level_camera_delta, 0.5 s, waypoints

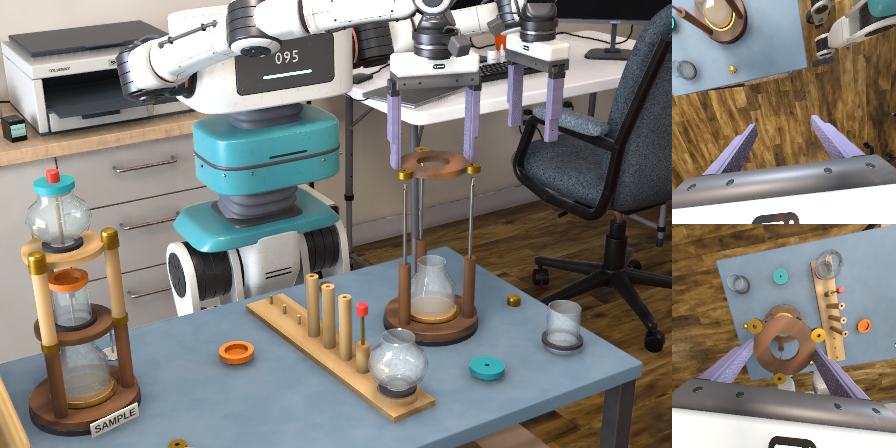R 143 483 1423, 0 100 0, -98 0 -19, 109. L 355 521 1697, 0 100 0, -44 0 90, 100. Base. Camera 779, -1 39 92, 100 2 0

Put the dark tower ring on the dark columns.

R501507501500500500492 L499500500 B500500500
